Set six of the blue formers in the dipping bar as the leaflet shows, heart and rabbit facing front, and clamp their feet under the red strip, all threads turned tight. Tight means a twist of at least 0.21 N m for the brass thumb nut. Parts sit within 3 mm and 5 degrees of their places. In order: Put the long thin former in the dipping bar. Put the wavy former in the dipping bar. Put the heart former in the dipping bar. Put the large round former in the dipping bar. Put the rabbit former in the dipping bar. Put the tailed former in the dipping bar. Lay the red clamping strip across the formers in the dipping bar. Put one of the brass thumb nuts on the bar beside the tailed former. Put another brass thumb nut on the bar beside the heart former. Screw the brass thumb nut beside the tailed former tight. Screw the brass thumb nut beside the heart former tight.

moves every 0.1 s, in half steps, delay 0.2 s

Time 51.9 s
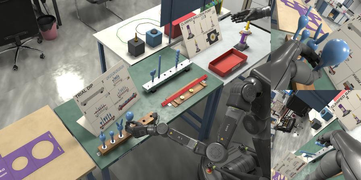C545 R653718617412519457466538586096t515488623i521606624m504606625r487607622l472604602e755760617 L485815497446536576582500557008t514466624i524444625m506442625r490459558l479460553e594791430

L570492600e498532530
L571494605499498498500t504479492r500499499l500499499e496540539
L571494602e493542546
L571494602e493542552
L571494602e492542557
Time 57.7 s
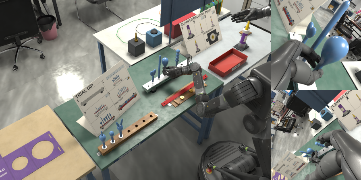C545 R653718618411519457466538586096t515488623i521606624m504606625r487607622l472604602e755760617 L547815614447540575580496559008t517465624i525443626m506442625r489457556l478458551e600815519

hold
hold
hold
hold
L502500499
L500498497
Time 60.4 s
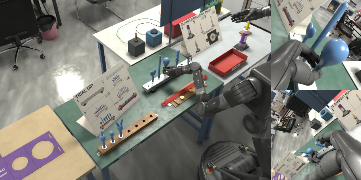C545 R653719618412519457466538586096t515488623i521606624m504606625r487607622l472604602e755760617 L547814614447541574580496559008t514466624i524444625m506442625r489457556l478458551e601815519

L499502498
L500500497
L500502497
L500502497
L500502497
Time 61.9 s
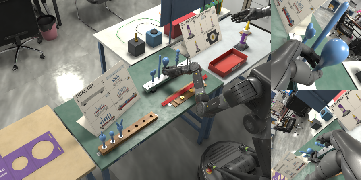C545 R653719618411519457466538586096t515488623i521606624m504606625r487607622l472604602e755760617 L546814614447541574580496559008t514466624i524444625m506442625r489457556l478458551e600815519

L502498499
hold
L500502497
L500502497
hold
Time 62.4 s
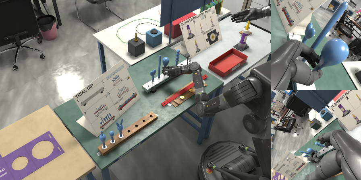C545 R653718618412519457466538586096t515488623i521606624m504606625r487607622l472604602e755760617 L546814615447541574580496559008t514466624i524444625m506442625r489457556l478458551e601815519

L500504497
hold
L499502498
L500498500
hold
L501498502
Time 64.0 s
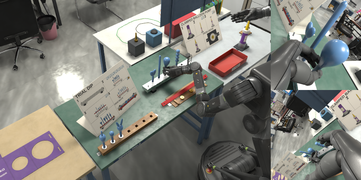C545 R653718618412519457466538586096t515488623i521606624m504606625r487607622l472604602e755760617 L547814615447541574580496559008t514466624i524444625m506442625r489457556l478458551e601815520

L499502498
L499502496
L501498494
L500498497
L499496498
L499494496
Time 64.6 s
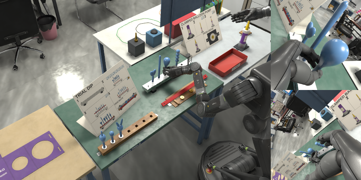C545 R653718618411519457466538586096t515488623i521606624m504606625r487607622l472604602e755760617 L547814614447541574580496559008t514466624i524444625m506442625r489457556l478458551e601815519

hold
L501494494
L499494493
Lt503479493
L499498496
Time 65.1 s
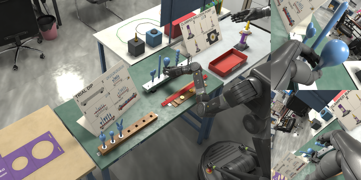C545 R653719618412519457466538586096t515488623i521606624m504606625r487607622l472604602e755760617 L547814614447541574580496559008t514466624i524444625m506442625r489457556l478458551e601816519

L499500498
L499502498
hold
L500502497
hold
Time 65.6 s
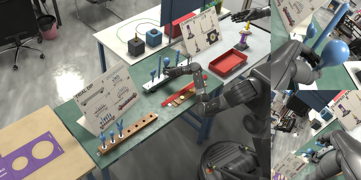C545 R653718618411519457466538586096t515488623i521606624m504606625r487607622l472604602e755760617 L547814614447541574580496559008t514466624i524444625m506442625r489457556l478458551e601816519

hold
L499500498
L497498497
hold
L495496497
L493494498
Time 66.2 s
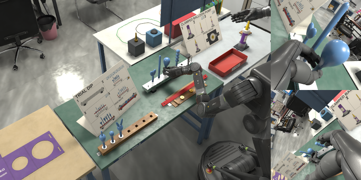C545 R653719618411519457466538586096t515488623i521606624m504606625r487607622l472604602e755760617 L547814614447541574580496559008t514466624i524444625m506442625r489457556l478458551e601816519

L495494497
L499492498
L499494498
hold
L499500498
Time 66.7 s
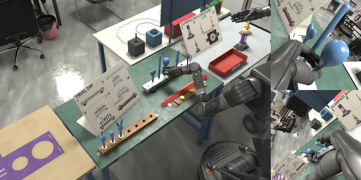C545 R653719618412519457466538586096t515488623i521606624m504606625r487607622l472604602e755760617 L546814614447541574580496559008t514466624i524444625m506442625r489457556l478458551e601816519

hold
L500502497
L500500497
L500502497
L500502497
L503502497
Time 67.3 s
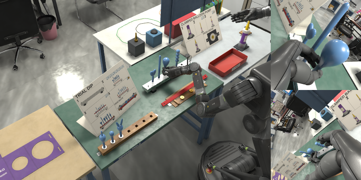C545 R653718618411519457466538586096t515488623i521606624m504606625r487607622l472604602e755760617 L546814614447541574580496559008t514466624i524444625m506442625r489457556l478458551e601816519

L500500497
L497498500
L496498501
L498496501
L498494501
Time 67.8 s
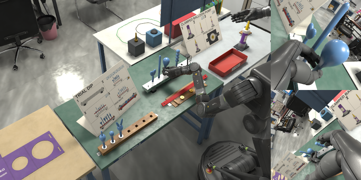C545 R653719618411519457466538586096t515488623i521606624m504606625r487607622l472604602e755760617 L546814614447541574580496559008t514466624i524444625m506442625r489457556l478458551e601816519

L500496500
L500494500t504479492i497511496
L500494500
L500494500
L500498500
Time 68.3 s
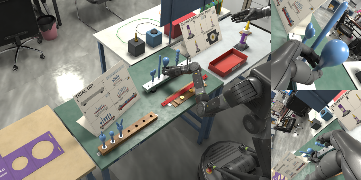C545 R653719618412519457466538586096t515488623i521606624m504606625r487607622l472604602e755760617 L546814614447541574580496559008t514466624i524444625m506442625r489457556l478458551e601815519

L500500497
L500502497
L500502497
L500502497
L500502497
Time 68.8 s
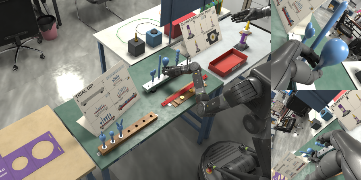C545 R653718618412519457466538586096t515488623i521606624m504606625r487607622l472604602e755760617 L546814615447541574580496559008t515465624i523444625m506442625r489457556l478458551e601815520

hold
hold
L500500497
L500498500
hold
L501496502t502479492m500509497
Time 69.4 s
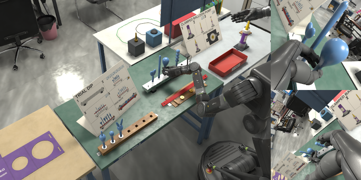C545 R653719618411519457466538586096t515488623i521606624m504606625r487607622l472604602e755760617 L546814615447541574580496559008t515465624i523444625m506442625r489457556l478458551e601815520

L503496500
L503494500
L503492500
L503494500
L500496497
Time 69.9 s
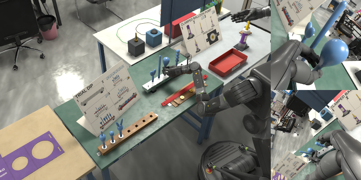C545 R653719618412519457466538586096t515488623i521606624m504606625r487607622l472604602e755760617 L547814615447542574580496559008t514465624i523444626m506441626r489457556l478458551e602815520

L499500496
L499502496
L500502497
L500502497
L500504497
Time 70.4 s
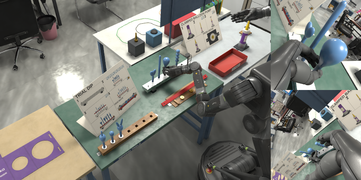C545 R653718618412519457466538586096t515488623i521606624m504606625r487607622l472604602e755760617 L547814615447541574580496559008t514465624i523444626m506441626r489457556l478458551e602815520

hold
L500500497
L502498499
L502498499
L500496497
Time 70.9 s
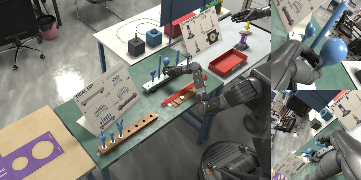C545 R653718618411519457466538586096t515488623i521606624m504606625r487607622l472604602e755760617 L547814615447541574580496559008t515465624i524444626m506442626r489457556l478458551e602815520

L502494496
L502496496
L503494495
hold
L501494494
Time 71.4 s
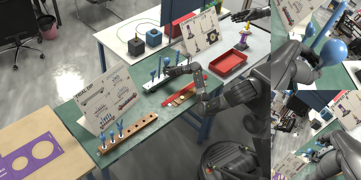C545 R653719618412519457466538586096t515488623i521606624m504606625r487607622l472604602e755760617 L547814615447541574580496559008t514465624i523444625m506441626r489457556l478458551e602816520

L499498496
Li498511496m500510495
L499502498
hold
L500502497
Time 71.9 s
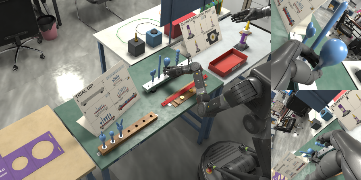C545 R653719618412519457466538586096t515488623i521606624m504606625r487607622l472604602e755760617 L548814614447541574580496559008t514465624i524444626m507442626r489457556l478458551e602816519

hold
L500502497
L500504500
hold
L500502500
L499500498
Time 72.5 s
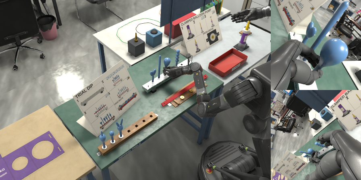C545 R653718618411519457466538586096t515488623i521606624m504606625r487607622l472604602e755760617 L548814614447541574580496559008t515465624i524444626m507442626r489457556l478458551e603816519

hold
L499502498498500501500
hold
L499500498
hold
hold
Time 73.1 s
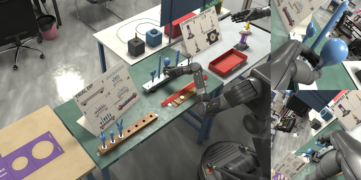C545 R653718618411519457466538586096t515488623i521606624m504606625r487607622l472604602e755760617 L548814614447541574580497559008t515465624i524444626m507442626r489457556l478458551e603816519

hold
L494500489
L493498488
L491496492
hold
L494494499
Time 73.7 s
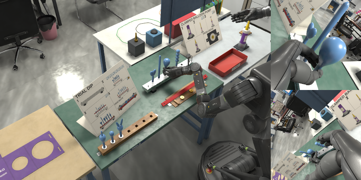C545 R653719618411519457466538586096t515488623i521606624m504606625r487607622l472604602e755760617 L547814613447541574580497559008t515465624i524443626m507442626r489457556l478458551e602816518

L496494498
hold
L500498497
hold
L500500497
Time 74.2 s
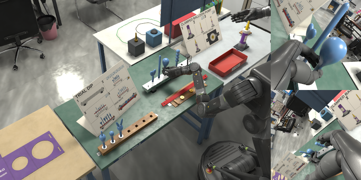C545 R653719618411519457466538586096t515488623i521606624m504606625r487607622l472604602e755760617 L546814613447541574580497559008t515465624i524443626m507442625r489457556l478458551e602816519

L500502497
hold
hold
hold
L499500498
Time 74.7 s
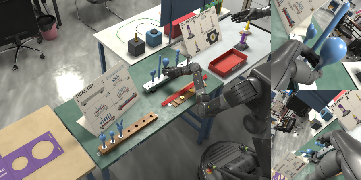C545 R653718618411519457466538586096t515488623i521606624m504606625r487607622l472604602e755760617 L546814613447541574580497559008t515465624i524443626m507442625r489457556l478458551e602816518

L500500503500498500500
L501500507500494500500
L502500509500490500500
L502500506500488500500
L501500502500488500500
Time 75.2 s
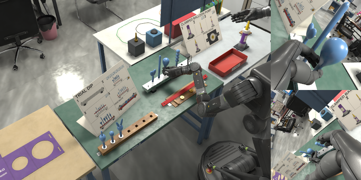C545 R653718618411519457466538586096t515488623i521606624m504606625r487607622l472604602e755760617 L546814614445541573579497561008t515465624i524443626m507442625r489457556l478458551e602816520

L501500502502488499500
L500500500502490499500
hold
L499500498500502500500
L497500497500510500500
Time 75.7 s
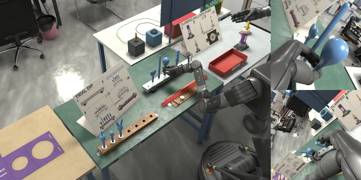C545 R653718618411519457466538586096t515488623i521606624m504606625r487607622l472604602e755760617 L547814615439541568573496568008t515465624i524443626m507442625r489457556l478458551e605814525

L496500495500516500500
L496500495500518500500
L497500497500514500500
L499500498500508500500
L499500498
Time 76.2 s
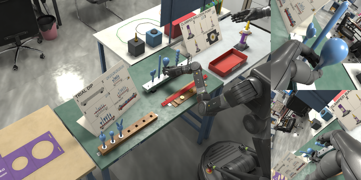C545 R653718618411519457466538586096t515488623i521606624m504606625r487607622l472604602e755760617 L547814615445541573579497561008t515465624i524443626m507442625r489457556l478458551e603815521

hold
hold
L499500498500502500500
L497500497500506500500
L497500497500510500500
L497500497502512499500
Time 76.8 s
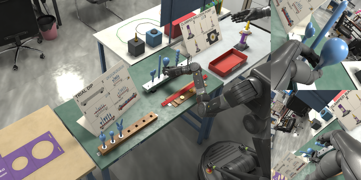C545 R653718618411519457466538586096t515488623i521606624m504606625r487607622l472604602e755760617 L547814615447541575581497559008t515465624i524443626m507442625r489457556l478458551e603816520

L497500497500512500500
L497500497500512500500
L497500497500512500500
hold
L497498500500502500500
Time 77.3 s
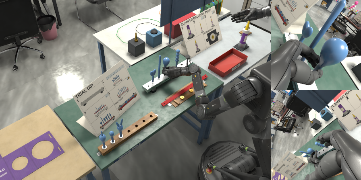C545 R653718618411519457466538586096t515488623i521606624m504606625r487607622l472604602e755760617 L547814615455541579586497551008t515465624i524444626m507442625r489457556l478458551e601817516

L500498500500492500500
L500500500500486500500
L503500500500482500500
L503500500500484500500
L500500500502488499500
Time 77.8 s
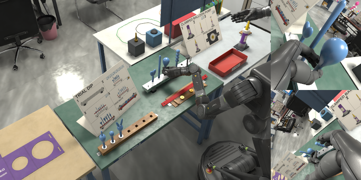C545 R653718618411519457466538586096t515488623i521606624m504606625r487607622l472604602e755760617 L547814615452541578584497554008t515465624i524443626m507442625r489457556l478458551e601817516

hold
hold
hold
L499496498
L499494498499500498500
L499490498495502497500e488494502
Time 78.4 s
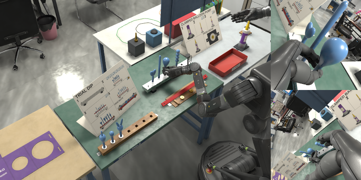C545 R653718618411519457466538586096t515488623i521606624m504606625r487607622l472604602e755760617 L547814615447540575580496559008t515465624i524443626m507442625r489457556l478458551e603816520

L499490496492502493500e481492502
L499490496491502492500e477490503
L502494496491502492500e481490505
L500492497493502495500
hold
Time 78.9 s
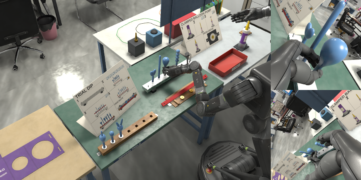C545 R653719618412519457466538586096t515488623i521606624m504606625r487607622l472604602e755760617 L547814614449546573581496559008t515465624i524444626m507442625r489457556l478458551e601815520

hold
L500498497
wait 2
L500496497501500502500e490496498
L500498497e483494495
L499502496e481494495
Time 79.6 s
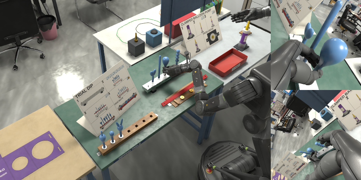C545 R653719618412519457466538586096t515488623i521606624m504606625r487607622l472604602e755760617 L547813614451549572581496558008t515465624i524444626m507442625r489457556l478458551e599814521

L500508497e488498494
L500510497t503480492i498510496e493500495
L500510497
L500510497
L500508497
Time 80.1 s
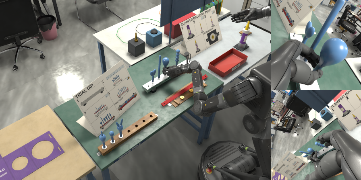C545 R653719618412519457466538586096t515488623i521606624m504606625r487607622l472604602e755760617 L547815614451549572581496558008t515465624i524444626m507442625r489457556l478458551e596813520

L500508497
L500508497
L500510497
L500508497
hold
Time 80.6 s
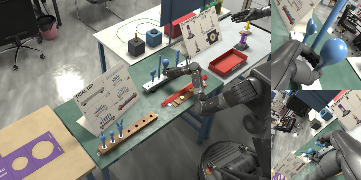C545 R653718618412519457466538586096t515488623i521606624m504606625r487607622l472604602e755760617 L547818614451548572581496558008t515465624i524444626m507442625r489457556l478458551e597814519

hold
Lt501489497i499505498m499505498
L502500493t499500500i500501500m500501500
L509498483t500501500i500499500m500499500
L517496466t500501500i500499500m500498500
L521494440t500501500i499498500m500498500
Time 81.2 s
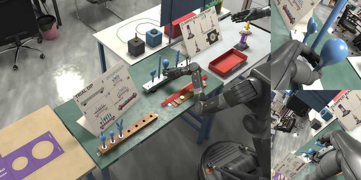C545 R653719618412519457466538586096t515488623i521606624m504606625r487607622l472604602e755760617 L547819614451548572581496558010t515467625i525443626m507441626r489457556l478458551e597814518

L516492415t500503500i500496500m500496500r500501501l500500501e492522427
L495494404501500502500t500508500i500490500m500492500r500502503l500502504
L472498404t500506500r501503504l500501503
L453502407r500501506l501502505
L447502409501500502500l501500503e468494405
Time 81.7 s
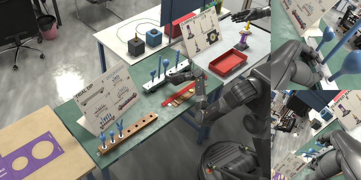C545 R653718618412519457466538586096t515488623i521606624m504606625r487607622l472604602e755760617 L550818597451548572581496558022t515472625i524435626m507435626r490459558l478460553e596818505

L447502412m499500500r500500502l500500503e468488405
L447502412503500503500r500500502l500500502e471482406
L449504410r500500502e476478406
L449504410r500500502l501500501e478472405
L449504410500498503500r500500502l501500501e479468407
